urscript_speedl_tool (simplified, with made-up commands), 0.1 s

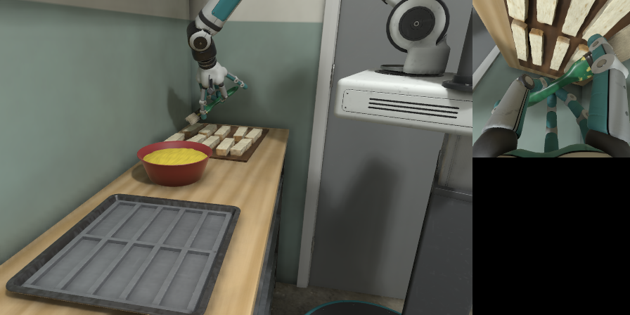R -57 218 1209, 21 82 53, -63 -30 71, 18, tips 0 -17 147, 89 -29 145, 9 13 146, -9 15 147, -96 -31 142. Base. Camera 1205, 1 34 94, 100 -2 0

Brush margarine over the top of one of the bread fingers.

speedl(in_tool([0.074, -0.021, -0.107, -0.37, -0.20, -0.56]), a=5)
rq_move(250)
set_thumb([0.000, 0.000, 0.000])
set_index([0.000, 0.000, 0.000])
set_middle([0.000, 0.000, 0.000])
set_ring([0.000, 0.000, 0.000])
set_little([0.000, 0.000, 0.000])
set_base([0.000, 0.000, 0.00])
